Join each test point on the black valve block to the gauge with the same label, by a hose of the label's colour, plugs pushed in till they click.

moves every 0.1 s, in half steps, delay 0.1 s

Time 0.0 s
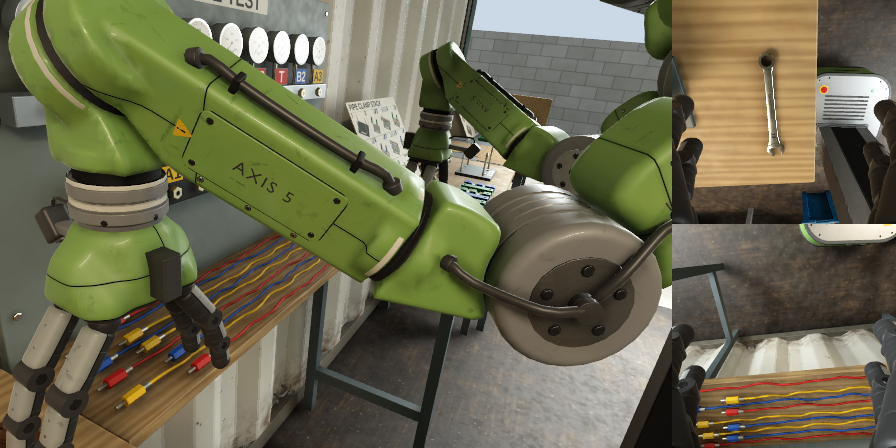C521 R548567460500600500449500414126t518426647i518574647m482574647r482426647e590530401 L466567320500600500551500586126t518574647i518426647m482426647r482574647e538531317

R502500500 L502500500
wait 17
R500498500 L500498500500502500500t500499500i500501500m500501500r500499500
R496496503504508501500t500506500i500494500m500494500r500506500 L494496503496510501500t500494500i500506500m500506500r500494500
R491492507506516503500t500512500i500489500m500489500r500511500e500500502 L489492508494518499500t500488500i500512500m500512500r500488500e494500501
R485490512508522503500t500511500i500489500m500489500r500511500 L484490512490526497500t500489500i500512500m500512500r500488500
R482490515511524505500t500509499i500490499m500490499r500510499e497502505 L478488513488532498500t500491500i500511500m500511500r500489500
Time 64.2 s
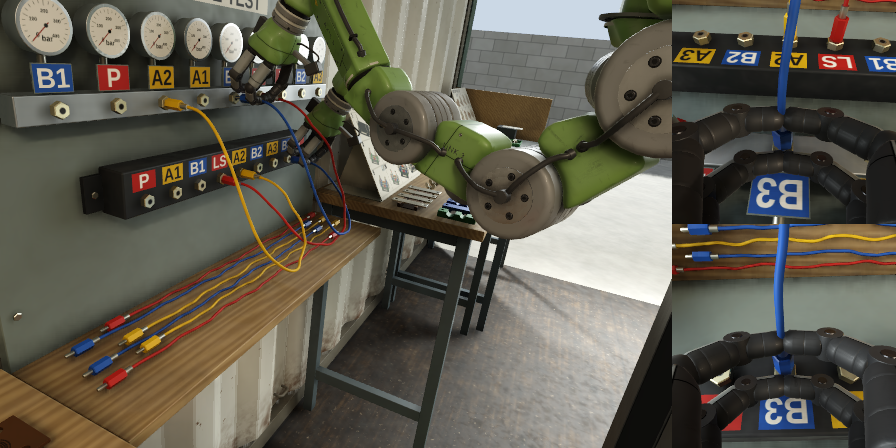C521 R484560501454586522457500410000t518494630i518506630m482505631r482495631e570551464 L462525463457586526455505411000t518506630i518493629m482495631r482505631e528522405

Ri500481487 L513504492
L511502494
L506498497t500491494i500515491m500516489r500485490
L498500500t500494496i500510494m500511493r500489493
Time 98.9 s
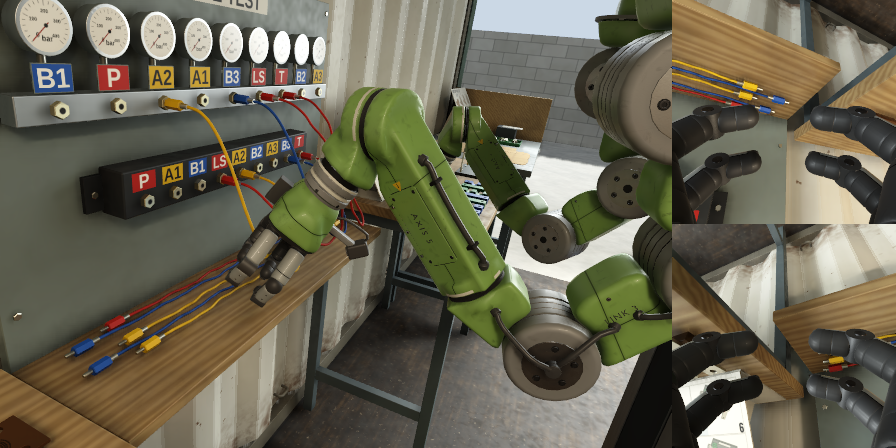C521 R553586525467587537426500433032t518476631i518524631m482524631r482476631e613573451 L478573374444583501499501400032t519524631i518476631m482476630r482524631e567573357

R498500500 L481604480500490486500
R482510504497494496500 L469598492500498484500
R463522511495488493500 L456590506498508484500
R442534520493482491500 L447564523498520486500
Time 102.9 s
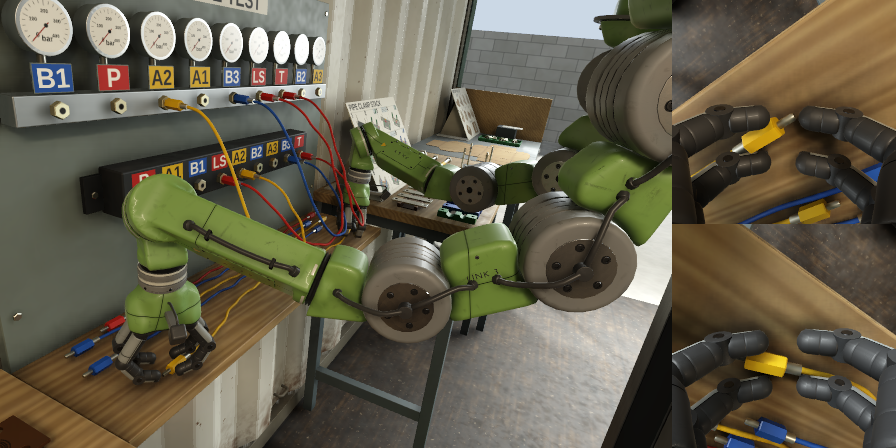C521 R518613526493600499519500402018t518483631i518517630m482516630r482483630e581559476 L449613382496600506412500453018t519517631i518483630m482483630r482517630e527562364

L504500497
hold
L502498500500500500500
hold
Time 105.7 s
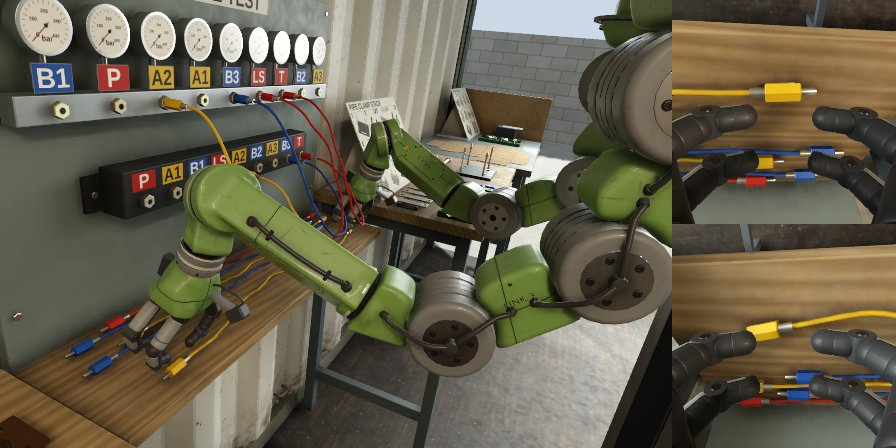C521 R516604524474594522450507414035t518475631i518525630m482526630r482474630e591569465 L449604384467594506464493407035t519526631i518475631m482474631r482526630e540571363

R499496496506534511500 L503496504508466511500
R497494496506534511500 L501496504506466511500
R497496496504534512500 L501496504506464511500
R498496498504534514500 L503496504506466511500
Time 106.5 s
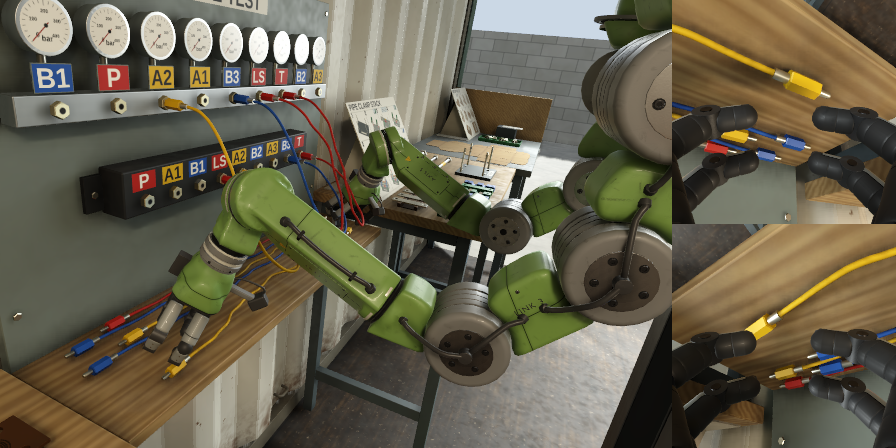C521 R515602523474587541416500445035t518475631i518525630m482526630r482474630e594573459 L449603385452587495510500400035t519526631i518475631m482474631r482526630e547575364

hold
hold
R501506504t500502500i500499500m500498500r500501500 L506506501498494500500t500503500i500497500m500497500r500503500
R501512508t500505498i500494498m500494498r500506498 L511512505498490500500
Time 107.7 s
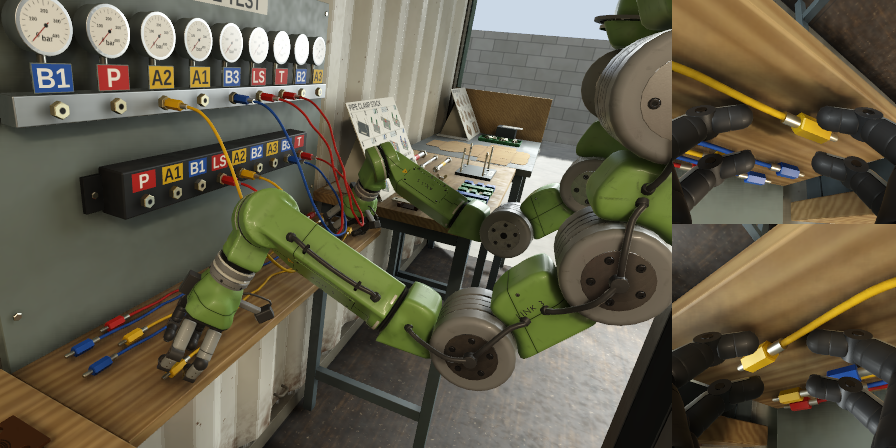C521 R515611525474587541416500446030t518476630i518523630m482524630r482477630e594575459 L451611386452587489521499402041t519528631i518472631m482471631r482529631e550577365

hold
Rt500504501i500498501m500498501r500502501 Lt500495500i500503500m500503500r500497500
Rt500506501i500496501m500495501r500504501 Lt500493500i500505500m500505500r500495500
Rm500495500r500505500 Lm500505500
Rt500503500i500495501m500494500r500505500 Li500505500m500505500r500495500
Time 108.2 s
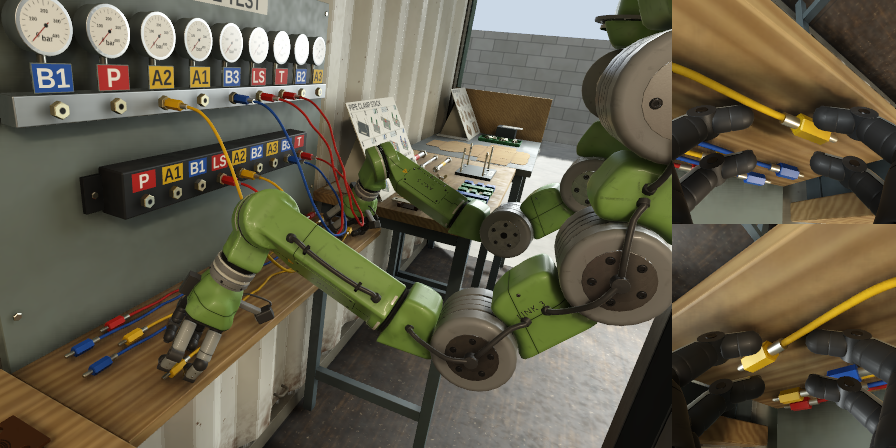C521 R515611525474587541416500446025t518480631i518522630m482522631r482478631e594575459 L451611386452587489521500402035t519524631i518473630m482474631r482526631e550577365

Rt500502500i500495501m500494500r500505500 Li500504501m500505500r500495500
Ri500495500m500495500r500505500 Li500504501m500505500r500495500
Rt500502500i500495500m500495499r500505499 Lt500498500i500504501m500505500r500495500
Rt500503501i500495501m500494500r500505500 Lt500497500i500505500m500505500r500495500
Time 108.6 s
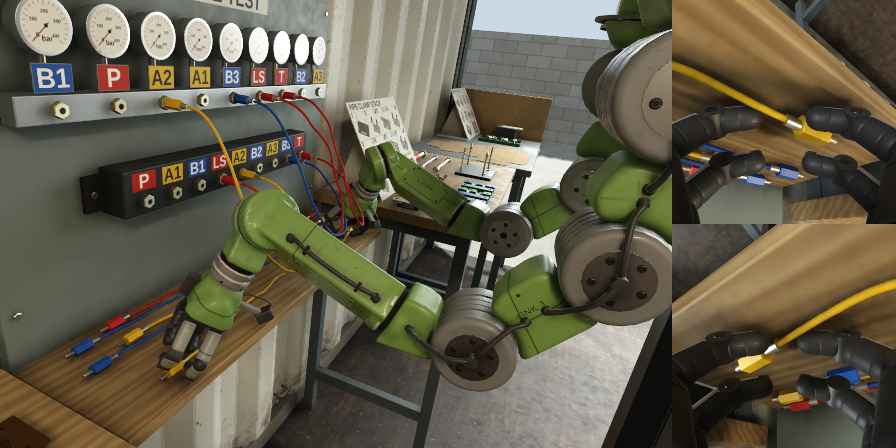C521 R515611525474587541416500446016t518483630i518516630m482515631r482484631e594575459 L451611386452587489521500402027t519521630i518478630m482480631r482521631e550577365

Rr500505500 Lt500497500i500505500m500505500r500495500
Rt500503500i500496500m500495500r500505500 Lt500497500i500505500m500505500r500495500
Rt500498500i500495500m500495500r500505500 Lt500497500i500504500m500505500r500495500
Ri500495500m500495500r500505500 Lt500497501i500504501m500505500r500495500
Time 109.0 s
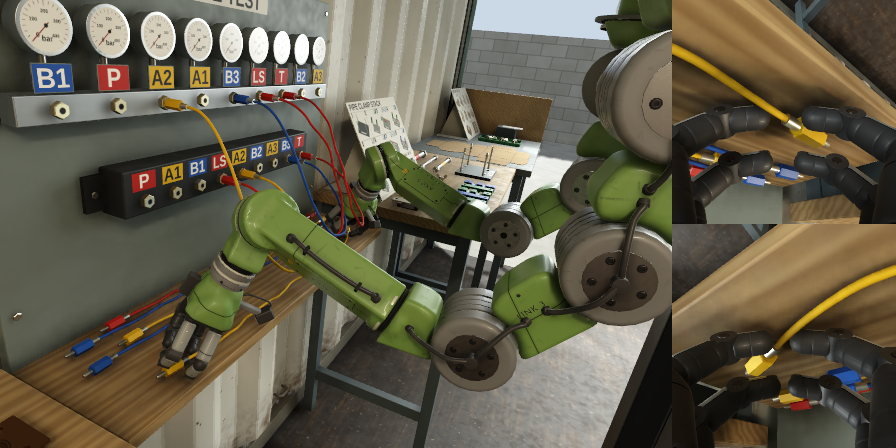C521 R515611525474587541416500446009t518486631i518512631m482509631r482490631e594575459 L451611386452587489521499402019t519518630i518483630m482485631r482515631e550577365

Ri500495500m500495500r500505500 Lt500496501i500504501m500505500r500495500
Ri500495501m500494500r500505500 Lt500496501i500504501m500505500r500495500
Ri500495500m500494499r500506499 Lt500496500i500505500m500505500r500495500
Ri500495500r500507498 Lt500496500i500505500m500505500r500495500
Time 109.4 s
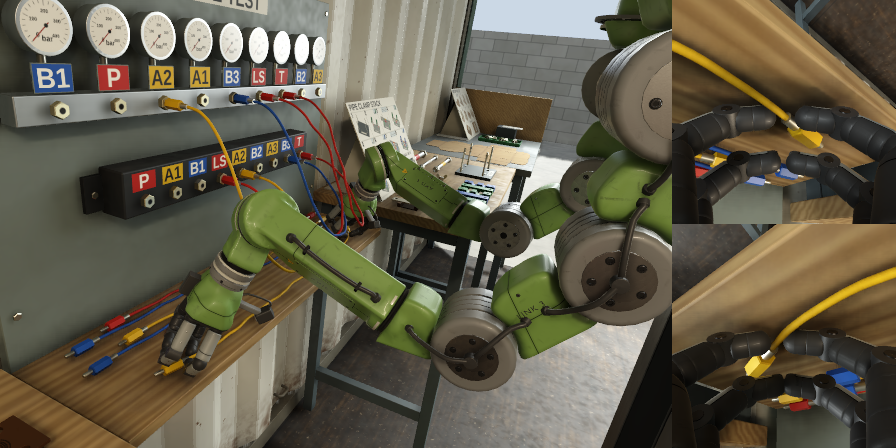C521 R514611525474587541416500446007t518484630i518508630m482506632r482493632e594575459 L451611386452587489521499402010t519514631i518487631m482491631r482509631e550577365

Ri500495500 Lt500496500i500505500m500505500r500495500
Ri500495500 Lt500496500i500505500m500506499r500494499
Rt500503500i500499500m500495497r500504497 Lt500495500i500503500m500506499r500494499
Rt500508497i500492495m500487492r500512492 Lt500495500i500500499
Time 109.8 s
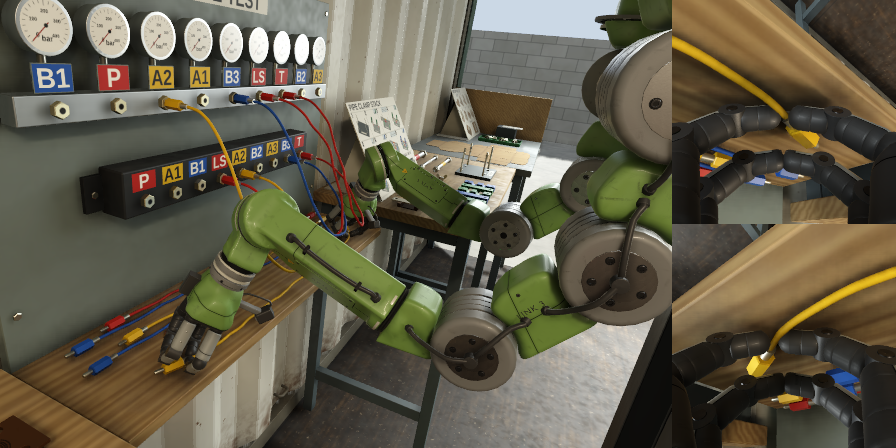C521 R514611525474587541416500446005t518484630i518505631m482506633r482494633e594575459 L451611386452587489521500402004t519510631i518490631m482494632r482506632e550577365

Rt500513494i500485489m500480485r500519486 Lt500497500r500494498
Rt500515492i500480485m500476481r500524482 Lt500495496i500510495m500511492r500489492
Ri500482487 Lt500491493i500518490m500518486r500482486
Lt500488491i500523486m500523481r500477481
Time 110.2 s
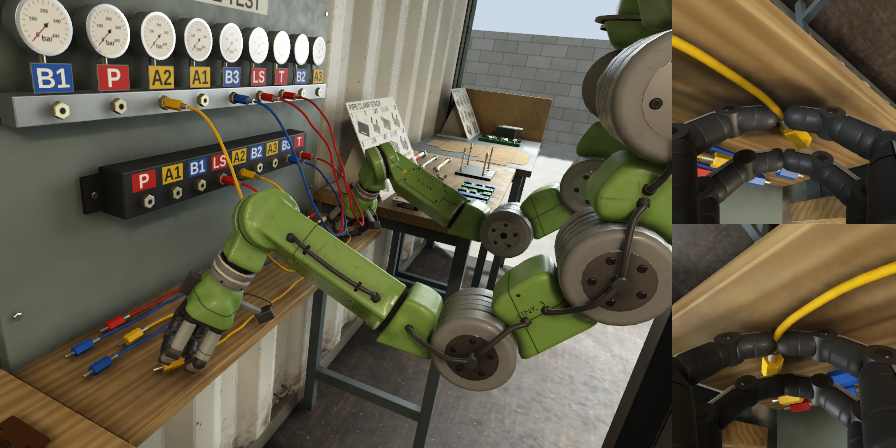C521 R515611525474587541416500446000t518489629i518503629m482505632r482495632e594575459 L451611386453587489521499402002t519507631i518488631m482494633r482506633e550577365

R502500500m500476482 L502500500m500523482
R504494497 L504492499
R505484495 L508484499r500478484
R505474493i500481487 L508474499t500490493i500518489m500520486r500480486
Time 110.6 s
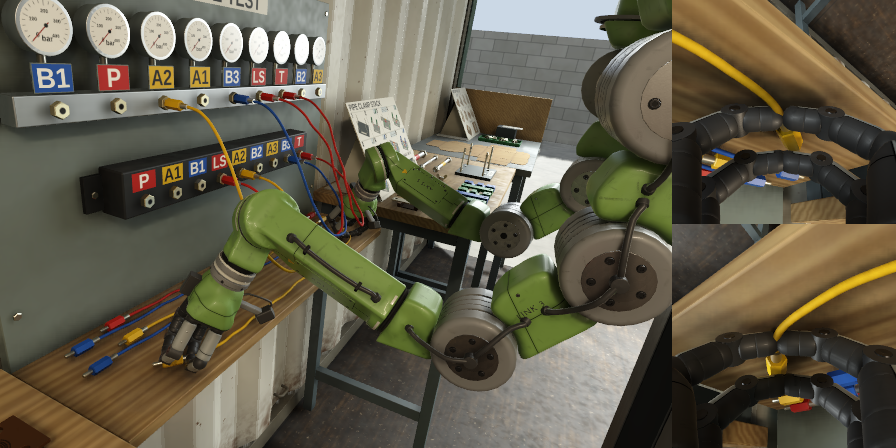C521 R515611525474588541416500447000t518490629i518503629m482505632r482495632e594575459 L452611387453587489521499402000t519506630i518492630m482495631r482505631e550577365

R507472491 L510472499t500494496i500512494m500515491r500485491
R505480493t500508495i500486491m500481487r500519487 L506480499t500496497i500510495m500513493r500488493
Rt500505498i500491496m500486492r500514493 L504492499t500495496i500510495m500514492r500487492
Ri500491495r500514492 Lt500495497i500509495m500513492r500488493
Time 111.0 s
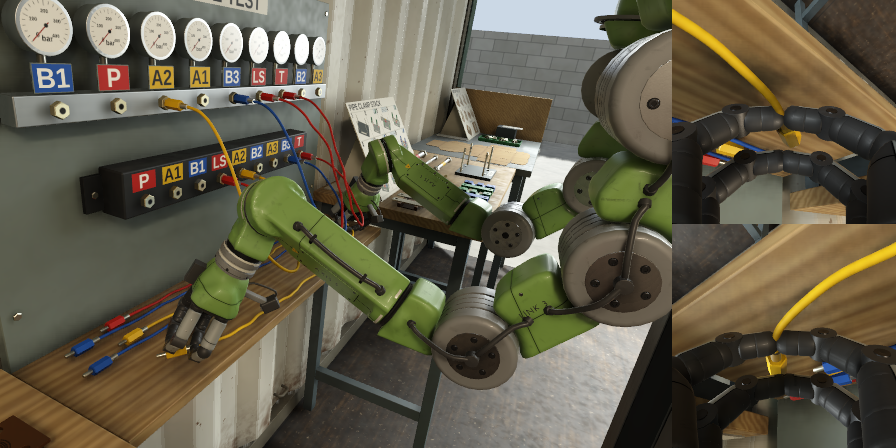C521 R516606524474587541416500446000t518489630i518503629m482505632r482495632e595575459 L453607387452587489521499402000t519507630i518492630m482495632r482505632e550577365

hold
hold
hold
hold
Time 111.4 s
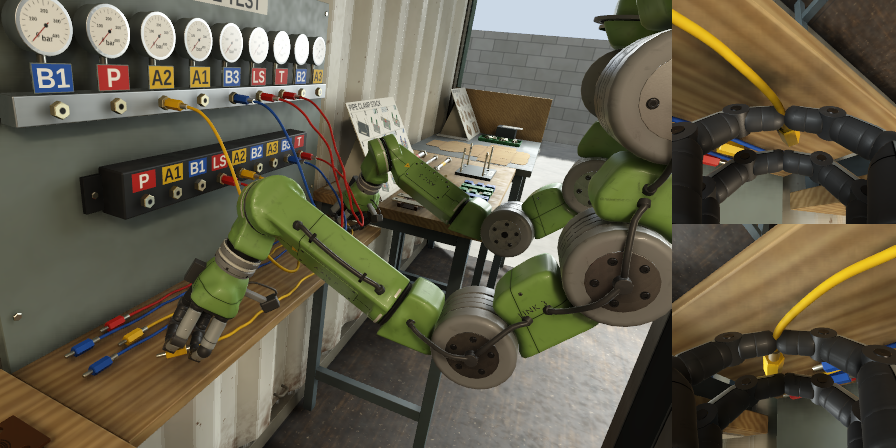C521 R515606524474587541416500446000t518489630i518503630m482505633r482495632e595574459 L453606387452587489521499402000t519507630i518492630m482495632r482505632e550577365

hold
hold
hold
hold
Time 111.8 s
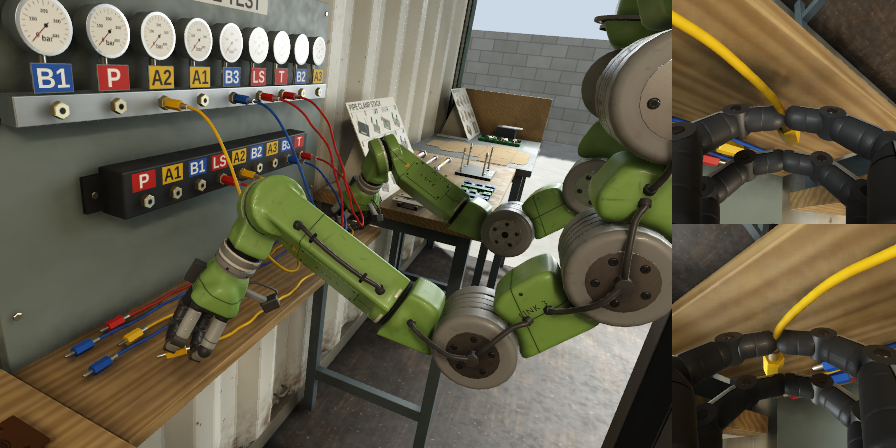C521 R516606524474587541416500446000t518489630i518503630m482505633r482495632e595574459 L453606387452587489521499402000t519507630i518492630m482495632r482505632e550577365

hold
hold
hold
hold
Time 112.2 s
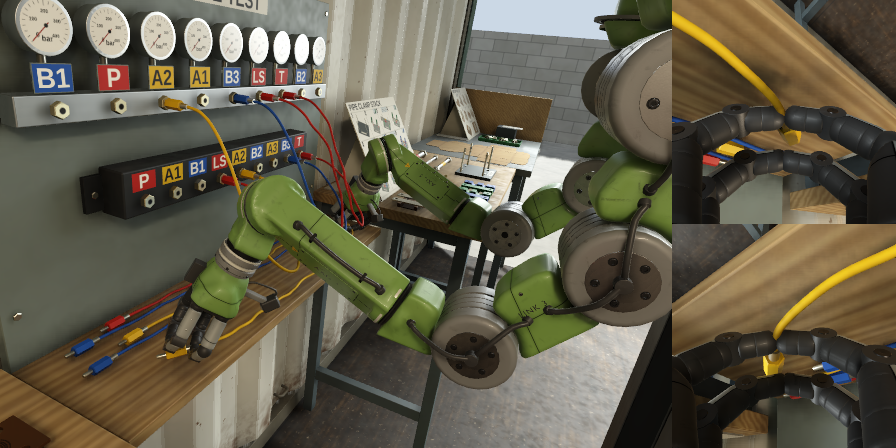C521 R515606524474587541416500446000t518489630i518503630m482505633r482495632e595574459 L453606387452587489521499402000t519507630i518492630m482495632r482505632e550577365

hold
hold
hold
R524496487500496502500 L525496491500504500500
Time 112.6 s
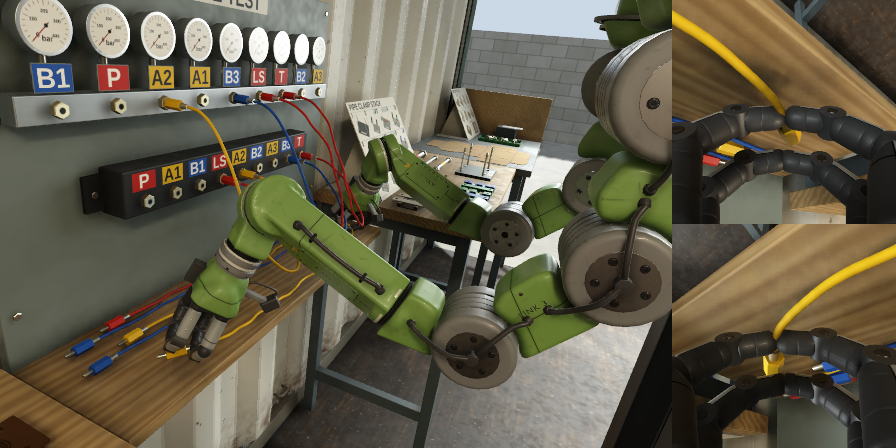C521 R515606524474587541416500446000t518489630i518503630m482505633r482495632e595574459 L453606387452587489521499402000t519507630i518492630m482495632r482505632e550577365

R549494471502494502500 L550494483500508502500
R571494456502492502500 L571492474501514504500
R582490448502490502500t500507496i500489493m500483489r500517490 L583490471501516504500t500493495i500511494m500515490r500486491
R585488446502488502500t500509495i500487491m500481487r500518488 L589488470501516504500t500492494i500513492m500517488r500484489
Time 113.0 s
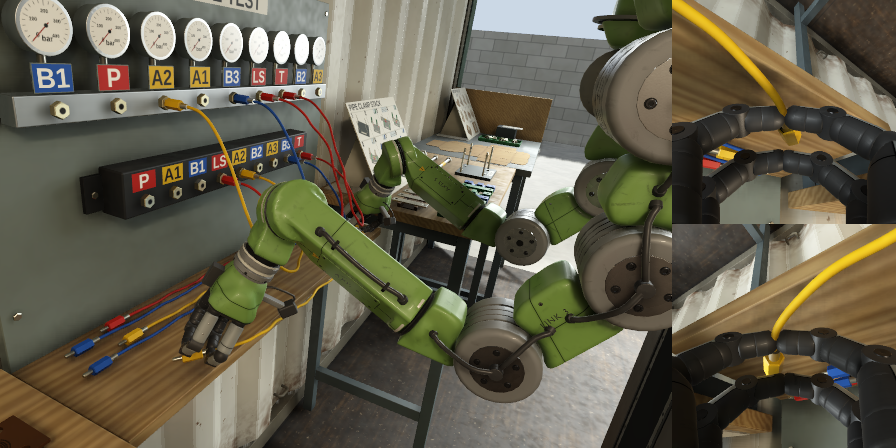C521 R524606519471587541418500443000t518489630i518503630m482505633r482495632e603577453 L461606384451587492515500401000t519507630i518492630m482495632r482505632e559579361

R582482447503488504500t500510494i500485490m500480486r500520486 L587482472501518504500t500491493i500515491m500519487r500482487
R574464450502488502500t500511493i500483488m500478484r500522485e546504469 L580466477499518504500t500489492i500516489m500520485r500480485e579490469
R563442455502488502500t500512492i500481486m500476482r500524483e557480460 L568444483499516504500t500488491i500518488m500522483r500479484e540492484
R538420467504490501500t501513492m500475481r500524482 L548420494500514502500t500487491i500519488m500523483r500478484
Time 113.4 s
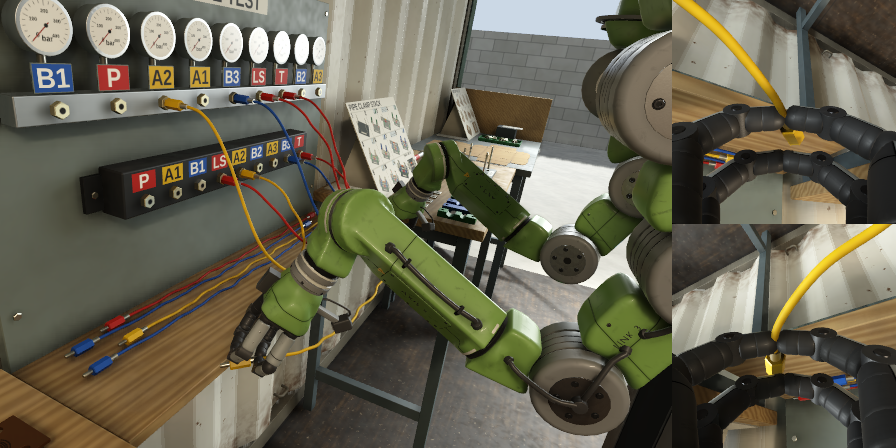C521 R541601507466585540423499436000t518489630i518503630m482505633r482495632e620579443 L480601378447585499503500400000t519507630i518493630m482495632r482505632e578580354

R517404476502492502500 L527402502500512502500
R498396486502492502500 L509398509500510502500
R489392493505494503500 L498398514500508502500
R480392499505494505500i500481486 L488400518500506502500i500518487r500478483
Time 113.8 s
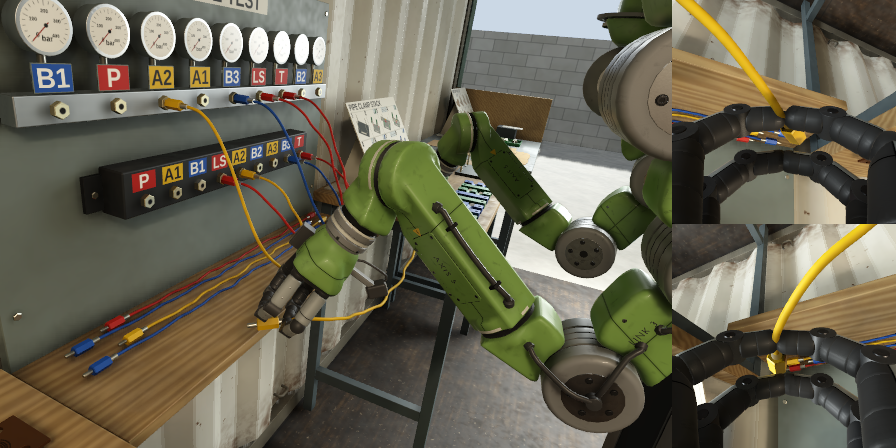C521 R546582502462584540427500431000t519490630i518502630m482505633r482495632e622573441 L487582378445583504494500400000t519507630i518493630m482495632r482505631e577577354

R476394501505496507500t500511493i500483488m500478484r500522484 L484402518501504504500
R472396502507496507500t500510494i500485489m500479485r500521486 L481404521501504506500t500489492i500516489m500521485r500480486
R467398496507496507500t500506497i500490494m500485491r500515491 L481410521501506506500t500493495i500511494m500515490r500485491
R459404481505494507500 L481420521501508504500t500494497i500508496m500513493r500488493
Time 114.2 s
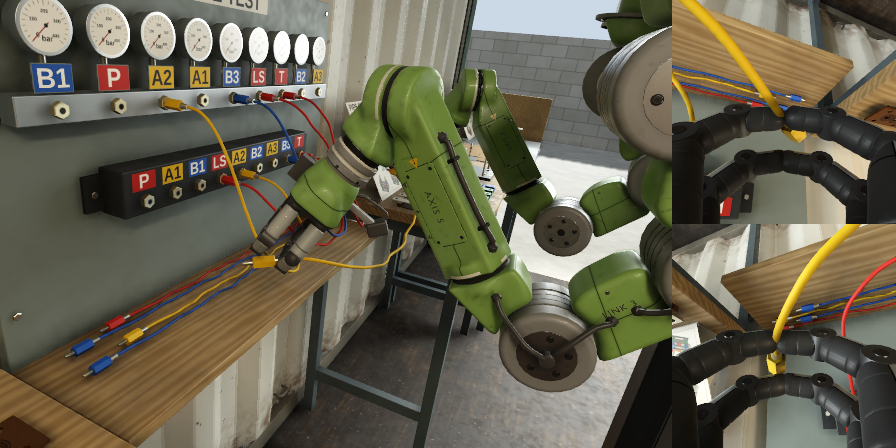C521 R541560502457580542430499429000t519490630i518502630m482505633r482495632e613565448 L483562382443582506490500401000t519507630i518493630m482495632r482505631e565569359

R449416465505492507500i500491494 L485432524501508504500t500494496i500509495m500514492r500487492
R442430447503490508500 L489446526501510504500m500513492r500487492
R439442436501490508500i500489493m500484489 L493460525501510504500
R438452430501490506500i500490494m500485490 L498470527501512504500
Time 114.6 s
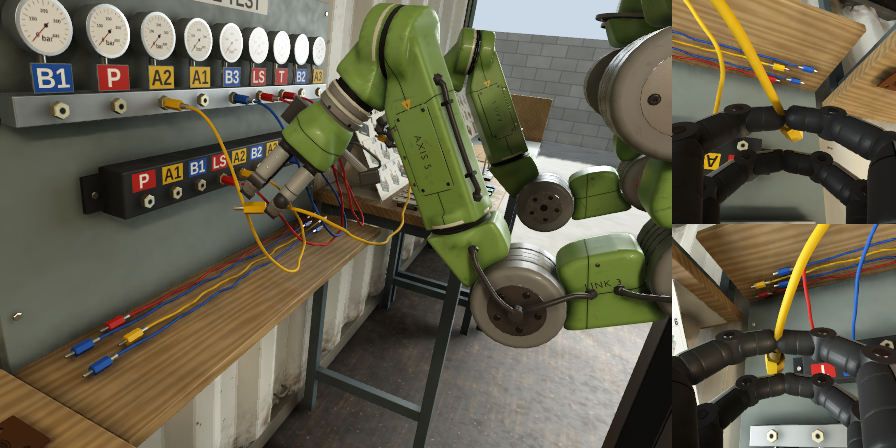C521 R530542495451576542434499425000t519489631i518502630m482505633r482495633e603556451 L479547388442581510484500401000t519507631i518493630m482495632r482505632e557559363

R435458424501488506500 L498478527500512502500
R437466422499488506500i500489493m500484489 L500482526502512502500
R437470420497488505500t500508495i500487492m500482488r500518489 L501488524502512502500
R436474418497488505500t500509494i500486490m500480486r500519487 L501490524500512502500i500509495
